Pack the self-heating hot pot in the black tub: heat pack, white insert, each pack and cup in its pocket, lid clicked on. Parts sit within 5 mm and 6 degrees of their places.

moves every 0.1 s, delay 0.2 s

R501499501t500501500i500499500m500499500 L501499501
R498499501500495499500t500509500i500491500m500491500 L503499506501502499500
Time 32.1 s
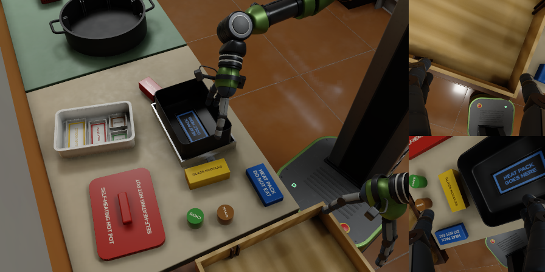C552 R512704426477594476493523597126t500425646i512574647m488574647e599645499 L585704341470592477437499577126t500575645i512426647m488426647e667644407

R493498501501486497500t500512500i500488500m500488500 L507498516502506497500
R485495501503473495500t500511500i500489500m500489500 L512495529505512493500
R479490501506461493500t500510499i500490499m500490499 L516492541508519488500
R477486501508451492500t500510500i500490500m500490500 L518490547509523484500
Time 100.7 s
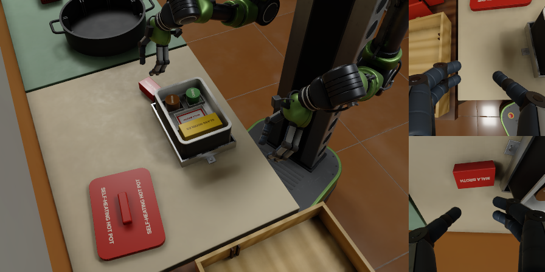C552 R463710485468591473564500423046t500468645i512531647m488531647e553693537 L544698395449577462472527592046t500532645i512469646m488469647e625694456

R501510501t500496500i500504500m500505500
R501521500t500487500i500512500m500513500
R501534500t500479500i500520500m500521500
R500540500499500501500t500480500i500520500m500520500
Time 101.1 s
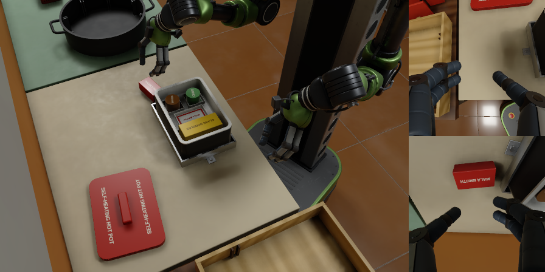C552 R463713485468591473564500423054t500464645i512535647m488535647e554693538 L544698394449577461471527592046t500532645i512469646m488469647e625694456

R501540501
R501536501
R501529501
R501522501
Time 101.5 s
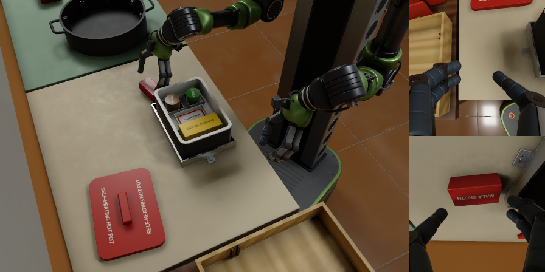C552 R463725485467590473564500423091t500445645i512553647m488553647e556692541 L544698394449577461471527592046t500532645i512469646m488469647e625694456

R501514501
hold
hold
hold
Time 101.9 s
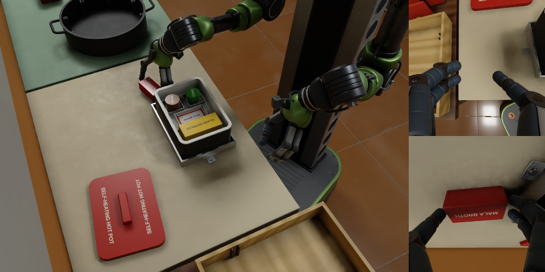C552 R463732485467590472564500423093t500444645i512554647m488555647e558692542 L544698394449577461471527592046t500532645i512469646m488469647e625694456

R500499500
hold
Rt500509500i500493500m500492500
Rt500513500i500489500m500488500
Rt500513500
Rt500501500i500501500m500500499
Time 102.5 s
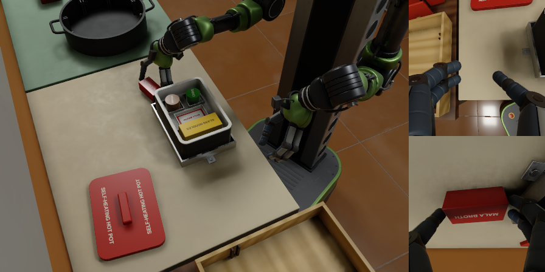C552 R463733485467590472564500423087t500448645i512552647m488552647e558692542 L544698394449577461471527592046t500532645i512469646m488469647e625694456

Rt500504500i500498500m500497500
Rt500509500i500495500m500494500
Rt500512500i500491500m500491501
Rm500491500
R501495501t500512500i500490500m500489500
R501486501
R501474500500498500500m500489500
